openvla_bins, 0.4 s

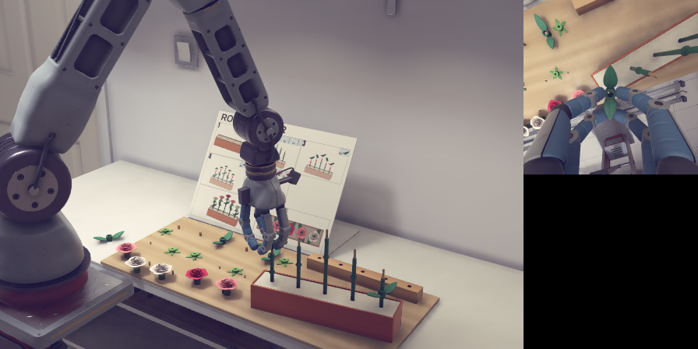R 8 139 1403, 6 92 38, 59 28 -75, 12, tips 18 -14 146, 18 14 146, -18 11 145, -18 -13 145. Base. Camera 802, 0 -93 -37

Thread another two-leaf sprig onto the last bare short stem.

129 135 131 128 128 128 0 128 128 128 128 128 128 128 128 128 128 128 128 128 128 128
